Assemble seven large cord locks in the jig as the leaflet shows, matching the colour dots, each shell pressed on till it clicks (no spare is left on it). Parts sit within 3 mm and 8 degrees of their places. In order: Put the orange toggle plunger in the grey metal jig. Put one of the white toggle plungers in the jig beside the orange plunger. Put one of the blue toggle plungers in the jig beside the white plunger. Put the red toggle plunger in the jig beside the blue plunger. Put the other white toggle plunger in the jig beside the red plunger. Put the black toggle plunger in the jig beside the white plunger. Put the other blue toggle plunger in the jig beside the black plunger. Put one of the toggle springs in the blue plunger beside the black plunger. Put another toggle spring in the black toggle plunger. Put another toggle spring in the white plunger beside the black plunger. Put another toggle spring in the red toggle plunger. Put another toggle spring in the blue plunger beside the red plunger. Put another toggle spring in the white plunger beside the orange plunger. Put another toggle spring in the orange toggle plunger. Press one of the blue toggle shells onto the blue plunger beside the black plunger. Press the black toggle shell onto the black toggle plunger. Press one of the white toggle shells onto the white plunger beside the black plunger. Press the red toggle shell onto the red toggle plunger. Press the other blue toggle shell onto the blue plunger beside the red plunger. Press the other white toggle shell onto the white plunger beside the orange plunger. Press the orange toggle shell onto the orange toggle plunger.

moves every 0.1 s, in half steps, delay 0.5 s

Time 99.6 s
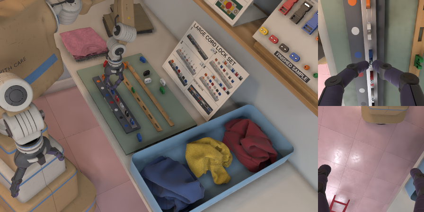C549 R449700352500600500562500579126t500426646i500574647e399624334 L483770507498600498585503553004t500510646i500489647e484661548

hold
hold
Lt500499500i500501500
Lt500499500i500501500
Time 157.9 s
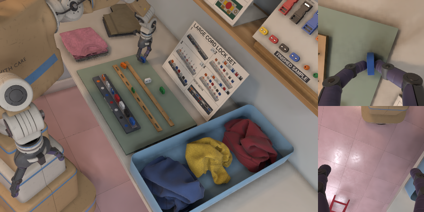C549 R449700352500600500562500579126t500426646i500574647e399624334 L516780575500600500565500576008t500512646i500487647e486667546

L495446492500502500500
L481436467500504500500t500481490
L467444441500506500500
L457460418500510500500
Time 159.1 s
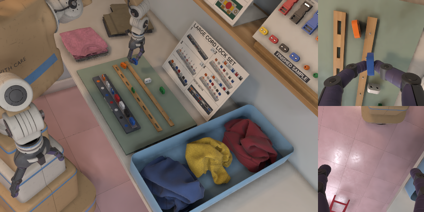C549 R449700352500600500562500579126t500426646i500574647e399624334 L504766549501600500574499568005t500510645i500489646e475648553

L452498403500512500500
L458498415500508500500
L466500436500504500500
L476502456498502501500
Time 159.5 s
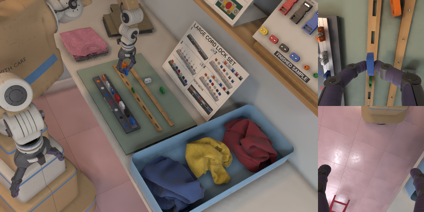C549 R449700352500600500562500579126t500426646i500574647e399624334 L493766528500600500581500559005t500510645i500489646e477648552

L484504475
L491502489
L495500496
hold
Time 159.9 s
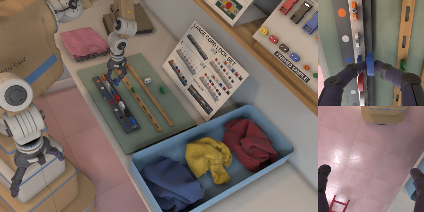C549 R449700352500600500562500579126t500426646i500574647e399624334 L485766510501600500584499554005t500510645i500489646e483656549

hold
L498502501498500501500
L500508500497500502500
L498514501497500502500
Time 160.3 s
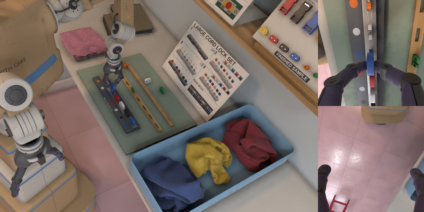C549 R449700352500600500562500579126t500426646i500574647e399624334 L483767507500600499585500553005t500510645i500489646e485659548

L498516501
L498520501
L497524499
L497522499
L497516499
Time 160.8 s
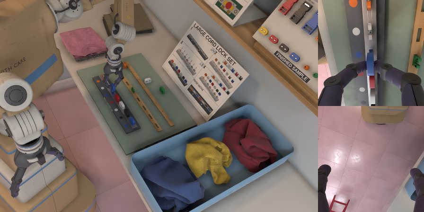C549 R449700352500600500562500579126t500426646i500574647e399624334 L483769507499600498584502553005t500510645i500489646e485659547

L498510501
L498512501
L497512499
hold
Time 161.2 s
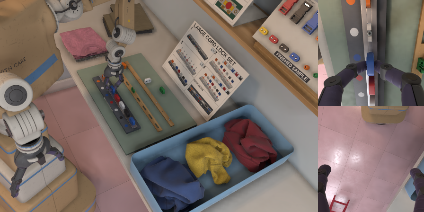C549 R449700352500600500562500579126t500426646i500574647e399624334 L483774507498600498585503553005t500510645i500489646e487662546

hold
L498498501
hold
hold
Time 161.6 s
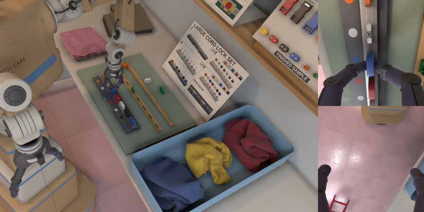C549 R449700352500600500562500579126t500426646i500574647e399624334 L483775507499600498585502553004t500510644i500489645e487663546

hold
L497496499
hold
L497498499
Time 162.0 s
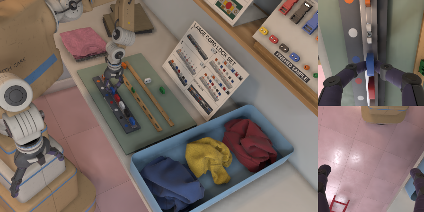C549 R449700352500600500562500579126t500426646i500574647e399624334 L483775507498600497585503553005t500510644i500489645e487663546

hold
hold
hold
hold
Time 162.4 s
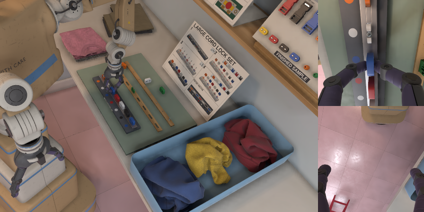C549 R449700352500600500562500579126t500426646i500574647e399624334 L483775507498600498584503553005t500510645i500489645e487663546

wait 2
Lt500488495i500518492
Lt500498499i500503499
Lt500502500i500498500
Lt500504500i500497500
Lt500504500i500496500
Li500497500
Lt500503500i500497500
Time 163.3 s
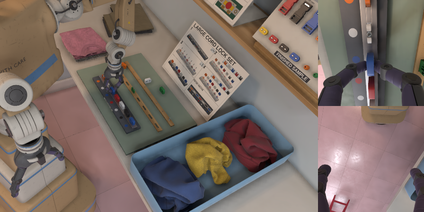C549 R449700352500600500562500579126t500426646i500574647e399624334 L483775507499600498585503553005t500511645i500489646e487663546

Lt500503500i500497500
L497490499t500503501
L497478499i500498501
L503466505500496500500
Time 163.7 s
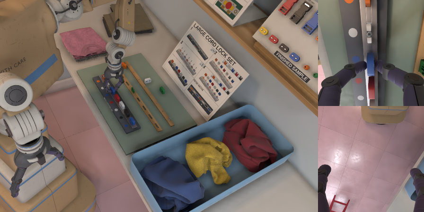C549 R449700352500600500562500579126t500426646i500574647e399624334 L483775507499600498584503553013t500515645i500485646e487663546

L520462516500484500500t500501500
L540468529500468500500
L556480543502450499500
L562490545502438499500
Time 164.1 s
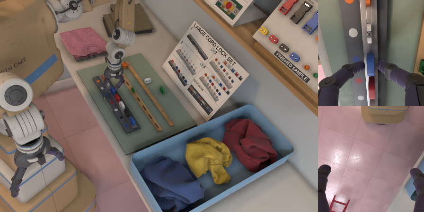C549 R449700352500600500562500579126t500426646i500574647e399624334 L483774507499600498585503553020t500518646i500482646e486661547

L561494544502432499500
L556496540502432499500
L553498538503434501500
L553498538503434501500
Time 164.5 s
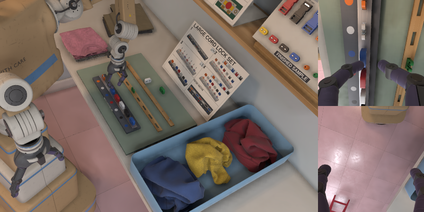C549 R449700352500600500562500579126t500426646i500574647e399624334 L489767511499600497575503566022t500520646i500481647e483655549

L553496538502434499500
L554498539502434499500
L558502542502434499500
L558506542502438499500
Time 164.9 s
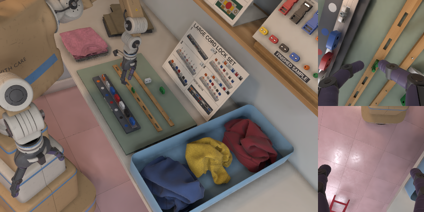C549 R449700352500600500562500579126t500426646i500574647e399624334 L502767520500600498535501594022t500520646i500481647e482654549

L551516539502448499500
L538522530500464500500
L521522518502478499500
L506516506502490499500
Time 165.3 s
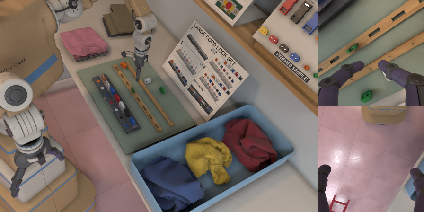C549 R449700352500600500562500579126t500426646i500574647e399624334 L514767528500600499488501599022t500520646i500481647e484656548

hold
hold
hold
L497508499
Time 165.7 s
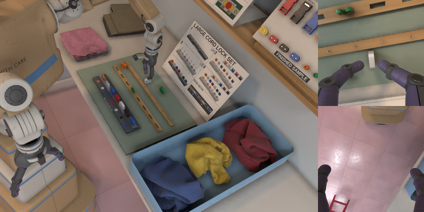C549 R449700352500600500562500579126t500426646i500574647e399624334 L525771536499600499455500589022t500520646i500481647e488662545

L497520499
L499524498
L497520499
L497514499
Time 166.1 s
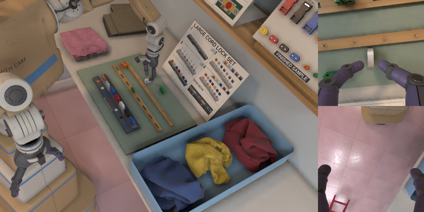C549 R449700352500600500562500579126t500426646i500574647e399624334 L525773536500600500453500588022t500520646i500481647e488662545

L497508499t500496500i500505500
hold
Lt500496500i500506500
Lt500496500i500506500
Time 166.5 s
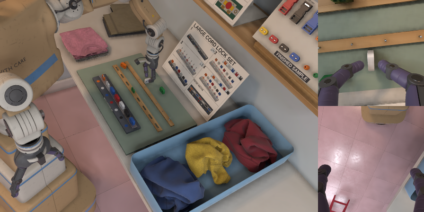C549 R449700352500600500562500579126t500426646i500574647e399624334 L525778536499600500453500588022t500520646i500481647e490666543

Lt500496500i500506500
Lt500496500i500506499
Lt500497499i500506497
Lt500489495i500517491
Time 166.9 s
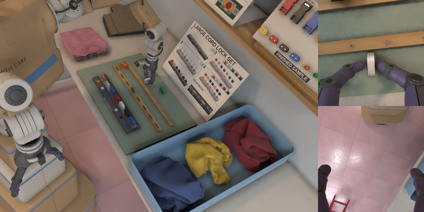C549 R449700352500600500562500579126t500426646i500574647e399624334 L525780536500600500453500588015t500516646i500485647e490667543

Lt500482490i500527484
Lt500480489i500529483
L497492499i500529483
L496468500
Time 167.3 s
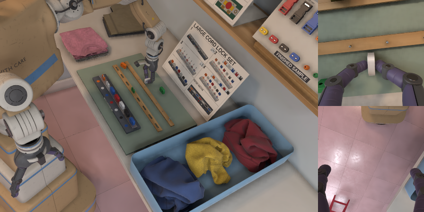C549 R449700352500600500562500579126t500426646i500574647e399624334 L525780536500600500453500588008t500513646i500489647e490666543

L489444498500502500500
L465436487500524500500
L440442477500548500500
L425462472500566500500e466460524
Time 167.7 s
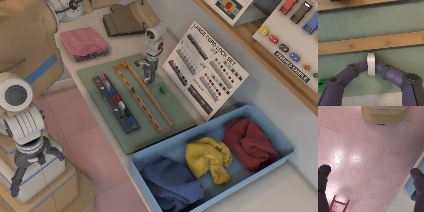C549 R449700352500600500562500579126t500426646i500574647e399624334 L525780536500600500453500588005t500512645i500490646e490666543

L422482471498574501500
L427494471498576501500
L428496473498576501500
L429498474500574500500
